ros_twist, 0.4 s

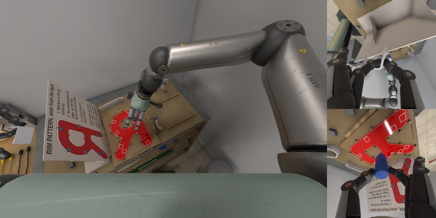R 426 145 210, -1 44 -90, -100 1 2, 28, tips 0 -24 144, 23 84 143, 0 23 146, -23 77 145. L 276 460 355, 19 -49 -85, 98 8 18, 0, tips 0 12 145, 23 -81 144, 0 -7 146, -23 -84 143. Base. Head 0 55. Camera 126 1 673, 57 0 -82, 0 -100 0

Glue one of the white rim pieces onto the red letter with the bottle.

right_twist: {linear: {x: 0.000, y: -0.001, z: 0.001}, angular: {x: 0.00, y: 0.00, z: 0.00}}
right_gripper: {position: 0.014}
right_thumb: {thumb_x: 0.000, thumb_y: 0.000, thumb_z: 0.000}
right_index: {index_x: 0.000, index_y: 0.000, index_z: 0.000}
right_middle: {middle_x: 0.000, middle_y: 0.000, middle_z: 0.000}
right_ring: {ring_x: 0.000, ring_y: 0.000, ring_z: 0.000}
left_twist: {linear: {x: 0.139, y: -0.228, z: 0.009}, angular: {x: 0.02, y: -0.11, z: -0.16}}
left_gripper: {position: 0.000}
left_thumb: {thumb_x: 0.000, thumb_y: 0.000, thumb_z: 0.000}
left_index: {index_x: 0.000, index_y: 0.000, index_z: 0.000}
left_middle: {middle_x: 0.000, middle_y: 0.000, middle_z: 0.000}
left_ring: {ring_x: 0.000, ring_y: 0.000, ring_z: 0.000}
cmd_vel: {linear: {x: 0.000, y: 0.000}, angular: {z: 0.000}}
head: {pan: 0.00, tilt: 0.00}
